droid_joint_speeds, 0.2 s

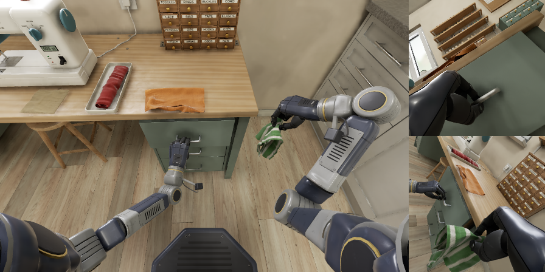R joints 15 30 15 106 46 -114 -51, 462 -232 290, 14 16 -98, 63 75 21, 0, tips 15 39 123, 17 54 124, 7 45 62, -10 43 56, -22 42 51. L joints 57 17 -107 58 55 55 -29, 538 69 88, 90 -17 -41, -40 7 -91, 0, tips 16 -41 123, 18 -49 123, 6 -45 63, -10 -43 56, -22 -42 51. Torso joints 426. Base. Head 0 55. Camera 106 -1 743, 57 0 -82, 0 -100 0

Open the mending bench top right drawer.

[0.00, 0.00, 0.00, 0.00, 0.00, 0.00, 0.00, 1.00, 0.000, 0.000, 0.000, 0.000, 0.000, 0.000, 0.000, 0.000, 0.000, 0.000, 0.000, 0.000, 0.000, 0.000, 0.000, 0.24, -0.01, -0.26, 0.07, 0.02, 0.03, -0.04, 1.00, 0.000, 0.000, 0.000, 0.000, 0.000, 0.000, 0.000, 0.000, 0.000, 0.000, 0.000, 0.000, 0.000, 0.000, 0.000, 0.000, 0.000, 0.000, 0.00, 0.00, 0.00]
